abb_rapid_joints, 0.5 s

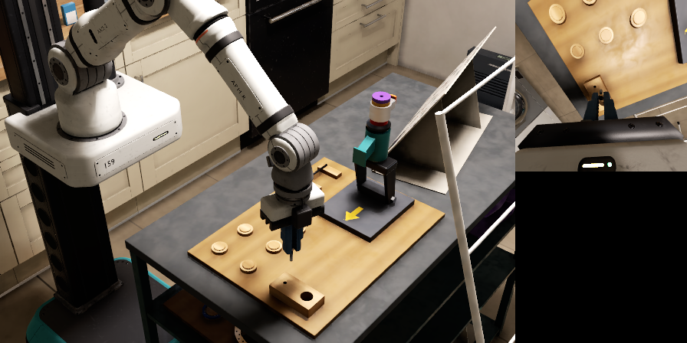R joints -1 46 87 0 47 22, 673 9 121, 0 -1 -100, 36 93 0, 9. Torso joints 568. Base. Camera 1266 -724 969, -55 60 -58, 74 67 -2
MoveAbsJ [-1.0,46.2,86.6,-0.5,47.1,22.4], vmax, fine, tool0;
g_MoveTo 8.8;
Set_torso [568.2];
Set_base [0.0,0.0,0.0];

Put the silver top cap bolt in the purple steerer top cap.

MoveAbsJ [-7.9,41.1,85.2,-0.3,53.7,-6.2], vmax, fine, tool0;
g_MoveTo 0.4;
